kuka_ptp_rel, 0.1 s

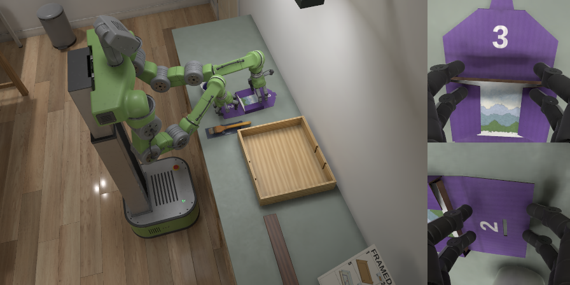R joints -26 -12 72 68 129 143 -29, 492 26 29, 24 21 -95, -97 -1 -25, 62, tips 18 -38 147, 18 40 146, -18 38 146, -18 -38 147. L joints -14 42 45 22 42 -128 152, 678 66 38, 13 2 -99, 7 -100 -1, 80, tips 18 48 147, 18 -48 147, -18 -48 147, -18 49 147. Torso joints 535. Base. Camera 198 -1199 1429, 10 59 -80, 97 -25 -7

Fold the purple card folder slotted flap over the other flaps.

R: PTP_REL {A1 0.02, A2 0.32, A3 0.82, A4 -0.75, A5 -0.59, A6 0.79, A7 -0.58}
R: GRIP(49.4)
L: PTP_REL {A1 0.00, A2 -0.04, A3 0.05, A4 0.01, A5 0.02, A6 -0.03, A7 0.02}
L: GRIP(80.2)
